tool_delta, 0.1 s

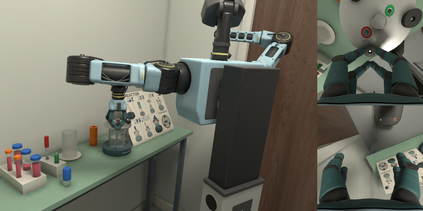R 336 136 1355, 0 100 0, -86 0 -51, 112, tips 19 -66 131, 19 66 131, -19 66 131, -19 -66 131. L -168 384 1071, 0 100 0, 96 0 28, 18, tips 19 17 129, 19 -17 130, -19 -4 130, -19 5 130. Base. Camera 546, 2 24 97, 100 -8 0

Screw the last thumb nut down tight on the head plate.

R500500500500500500500 L500497499500500516485t500467479i500547460m500544451r500455452 B500500500
